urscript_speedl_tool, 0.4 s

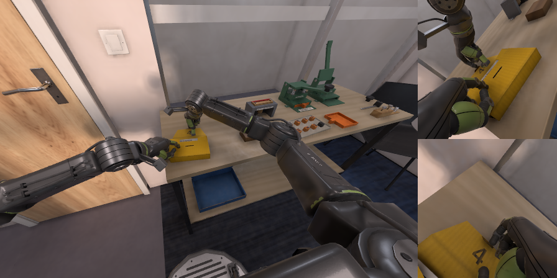R -86 436 526, 2 100 -7, -33 7 94, 23, tips 17 21 106, 16 74 108, 6 43 74, -10 40 66, -21 39 60. L -157 419 340, 6 98 18, -33 19 -93, 0, tips 33 -78 94, 29 -110 121, 6 -40 64, -10 -38 58, -22 -37 55. Base. Camera 1243, 0 68 73, 100 0 0

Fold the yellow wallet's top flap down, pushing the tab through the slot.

speedl(in_tool([0.002, -0.003, 0.007, 0.00, 0.00, 0.00]), a=5) # right
rq_move(197) # right
set_thumb([0.000, 0.000, 0.000]) # right
set_index([0.000, -0.003, -0.001]) # right
set_middle([0.000, 0.000, 0.000]) # right
set_ring([0.000, 0.000, 0.000]) # right
set_little([0.000, 0.000, 0.000]) # right
speedl(in_tool([0.000, 0.000, 0.000, 0.00, 0.00, 0.00]), a=5) # left
rq_move(254) # left
set_thumb([0.000, 0.000, 0.000]) # left
set_index([0.000, 0.000, 0.000]) # left
set_middle([0.000, 0.000, 0.000]) # left
set_ring([0.000, 0.000, 0.000]) # left
set_little([0.000, 0.000, 0.000]) # left
set_base([0.000, 0.000, 0.000])
